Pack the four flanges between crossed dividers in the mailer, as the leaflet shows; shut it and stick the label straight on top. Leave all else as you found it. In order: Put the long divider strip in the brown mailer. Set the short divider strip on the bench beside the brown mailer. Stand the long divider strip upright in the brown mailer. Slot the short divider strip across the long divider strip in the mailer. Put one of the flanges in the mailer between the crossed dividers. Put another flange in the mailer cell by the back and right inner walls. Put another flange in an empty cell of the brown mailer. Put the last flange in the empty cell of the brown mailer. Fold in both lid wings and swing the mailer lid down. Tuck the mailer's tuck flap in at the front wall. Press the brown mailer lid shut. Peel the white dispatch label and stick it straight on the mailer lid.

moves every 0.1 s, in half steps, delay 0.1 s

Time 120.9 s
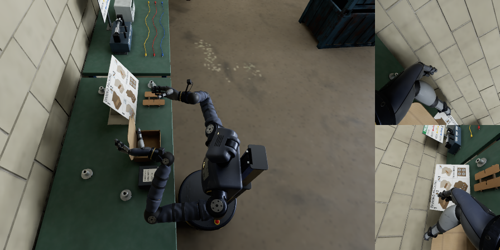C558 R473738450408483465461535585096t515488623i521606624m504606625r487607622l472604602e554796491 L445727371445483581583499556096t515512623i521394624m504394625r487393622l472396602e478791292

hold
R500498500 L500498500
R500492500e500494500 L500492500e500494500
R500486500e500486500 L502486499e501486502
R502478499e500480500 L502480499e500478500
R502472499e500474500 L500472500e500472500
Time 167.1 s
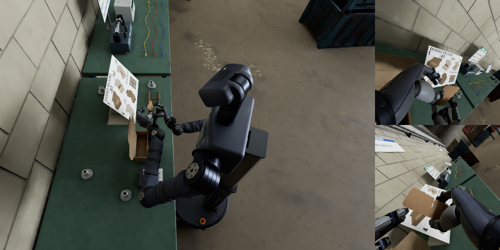C558 R463774444401504515515489598041t515518625i524573625m506575626r490541564l478539558e582766425 L459756430509537593600499491020t515471624i524436625m506436625r490459566l478461560e475749304

L498504501503508500500t500495499i499501500m500502500l501500499
L498508507508516501500t500498500i500502500l501500500
L495510509511524501500t500496499l500500499
L496510511513526500500t500501500l500499500
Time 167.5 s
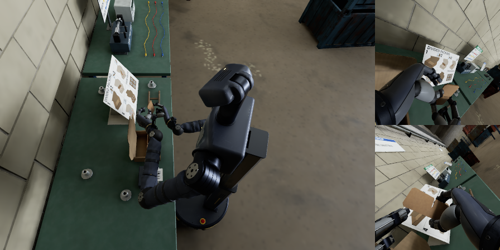C558 R463774444401504515515489598041t515518625i524573625m506575626r490541564l478539558e583766425 L459757431518532593598500480015t515468624i524437625m506438625r490459566l479461559e474748302

L497510512511524501500
L500508516508518501500
L505506519504510499500
L509506524502504499500l500501500
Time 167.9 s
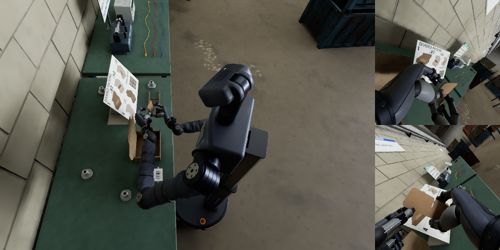C558 R463774444401504515515489598041t515518625i524573625m506575626r490541564l478539558e583766425 L459758434530527591595502468016t515468624i524438625m506438625r490459566l479460559e473747302

L509506521
L506506518
hold
hold
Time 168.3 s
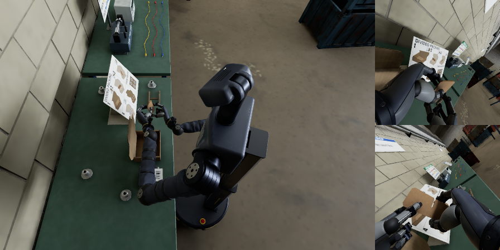C558 R463774444401504515515489598041t515518625i524573625m506575626r490541564l478539558e583766425 L461760438531526591594502467016t515469624i524438625m506438625r490459566l479461559e474749306

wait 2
Lt500497500i500503500m500503500
Lt500496500i500504500m500504500
Li500504500m500504500
Lt500496500i500505500m500504500
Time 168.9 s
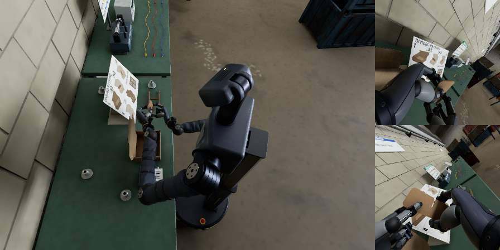C558 R463774444401504515515489598041t515518625i524573625m506575626r490541564l478539558e583766425 L460760438531526591594502467010t515466624i524441625m506441625r490459566l479461559e474749306

Lt500497500i500504500m500504500
Lt500497500i500505500m500504500
Lt500497500i500505500m500505500
Lt500496500i500505500m500505500
